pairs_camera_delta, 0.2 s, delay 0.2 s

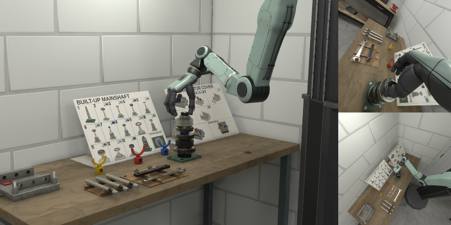R 50 -4 1922, 1 98 18, -93 7 -37, 53, tips 21 14 150, 31 86 150, 8 87 150, -13 48 79. Base. Camera 1362, 0 -98 -17

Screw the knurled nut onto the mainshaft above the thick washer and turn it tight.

position x=-23 y=+0 z=+3 rotation rx=-0.1 ry=-0.2 rz=+0.3 grip=-20 thumb thumb_x=-3 thumb_y=+21 thumb_z=-3 index index_x=+0 index_y=+0 index_z=+0 middle middle_x=+0 middle_y=+0 middle_z=+0 ring ring_x=+0 ring_y=+0 ring_z=-1 | base forward=+0 left=+0 turn_left=+0.1
